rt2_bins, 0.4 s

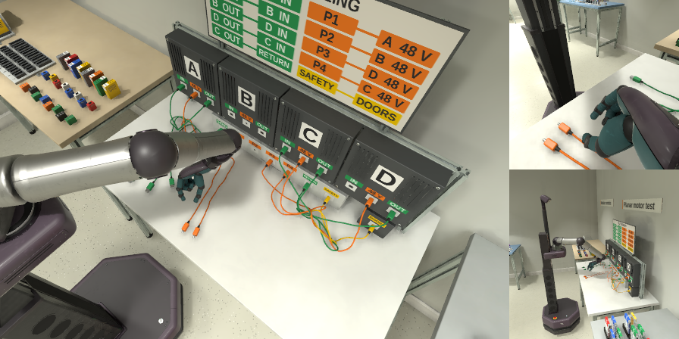R 417 -166 882, -51 -27 -82, -47 88 0, 14, tips 15 26 124, 15 68 126, 7 43 74, -10 40 66, -21 39 60. Base. Camera 145 -603 1760, 47 32 -83, 60 -80 3

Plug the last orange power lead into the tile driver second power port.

0 109 115 112 128 128 91 217 128 128 128 128 128 128 128 128 128 128 128 128 128 128 128 128 128 128
